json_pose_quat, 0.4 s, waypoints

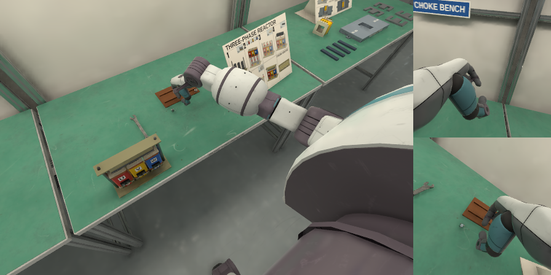R 747 -338 802, -1 1 -100, 100 1 -1, 7, tips 24 38 133, 26 77 135, 9 54 93. L 758 480 1144, 52 -52 -67, -84 -43 -32, 18, tips 24 -31 134, 25 -86 135, 8 -54 93. Base. Camera 128 -41 1500, 45 -32 -83, -58 -82 0
{"right": {"position": [0.747, -0.338, 0.802], "rotation": [0.005, -0.705, -0.710, 0.000], "gripper": 0.007, "thumb": [0.024, 0.038, 0.133], "index": [0.026, 0.077, 0.135], "middle": [0.009, 0.054, 0.093]}, "left": {"position": [0.758, 0.480, 1.144], "rotation": [0.068, 0.748, -0.527, 0.398], "gripper": 0.018, "thumb": [0.024, -0.031, 0.134], "index": [0.025, -0.086, 0.135], "middle": [0.008, -0.054, 0.093]}, "base": [0.000, 0.000, 0.000]}

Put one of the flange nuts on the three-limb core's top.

{"right": {"position": [0.747, -0.338, 0.798], "rotation": [0.000, -0.707, -0.707, -0.001]}, "left": {"rotation": [0.069, 0.748, -0.528, 0.398]}}
